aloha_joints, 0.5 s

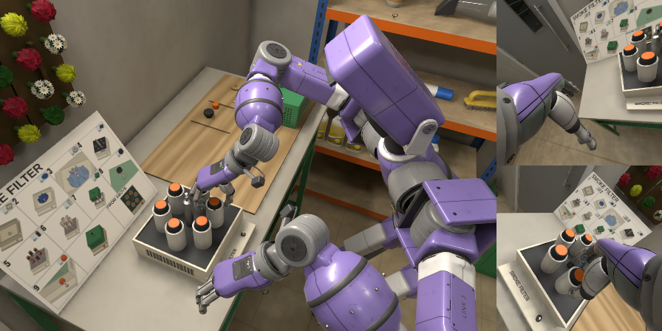R joints 140 24 -99 108 70 -84 91, 531 -11 151, -1 -2 -100, 100 -9 -1, 44, tips 15 15 124, 24 74 125, 7 74 125, -10 43 56. L joints 122 68 -68 120 73 -87 50, 504 253 202, 0 0 -100, -100 0 0, 96, tips 15 12 123, 21 -106 124, 4 -106 125, -13 -107 122. Torso joints 365. Base. Camera 536 566 882, -11 -69 -72, -99 11 4
[2.137, 1.180, -1.180, 2.093, 1.281, -1.518, 0.876, 1.00, 0.015, 0.012, 0.123, 0.021, -0.106, 0.124, 0.004, -0.106, 0.125, -0.013, -0.107, 0.122, 2.450, 0.418, -1.734, 1.888, 1.217, -1.464, 1.586, 0.45, 0.015, 0.015, 0.124, 0.024, 0.074, 0.125, 0.007, 0.074, 0.125, -0.010, 0.043, 0.056, 0.365, 0.000, 0.000, 0.000]

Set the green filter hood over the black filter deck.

[2.137, 1.180, -1.180, 2.094, 1.281, -1.518, 0.876, 1.00, 0.015, 0.012, 0.123, 0.021, -0.106, 0.124, 0.004, -0.106, 0.125, -0.013, -0.107, 0.122, 2.551, 0.700, -1.680, 2.047, 1.314, -1.493, 1.423, 0.57, 0.015, 0.012, 0.124, 0.024, 0.081, 0.125, 0.007, 0.082, 0.125, -0.010, 0.041, 0.064, 0.365, 0.000, 0.000, 0.000]
